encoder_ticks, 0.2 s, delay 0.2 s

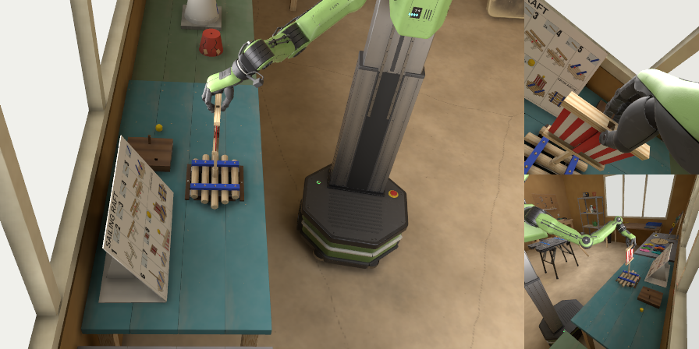R joints 40 44 72 -98 54, 532 -593 343, -3 -4 -100, 19 -98 4, 14, tips 16 33 125, 24 62 125, 7 61 126, -10 43 56. Torso joints 856. Base. Camera 1875 -377 1482, -69 -3 -72, -13 99 8
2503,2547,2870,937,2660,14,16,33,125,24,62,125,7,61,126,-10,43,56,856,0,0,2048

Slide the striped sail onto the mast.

2445,2529,2831,1019,2704,0,16,45,121,23,57,124,6,55,123,-10,43,56,856,0,0,2048
